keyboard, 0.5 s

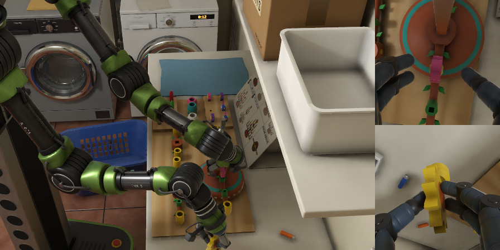R 72 1062 722, 11 99 11, -71 0 71, 11, tips 0 -16 146, 12 11 146, -12 14 146. L 118 1097 1020, -10 92 37, 99 6 11, 55, tips 0 37 146, 12 -35 147, -12 -36 147. Base. Camera 1233, 0 66 75, 100 0 0

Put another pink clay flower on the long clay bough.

R> x11 L> a48 r31 w2 k1 q2 l2 z5
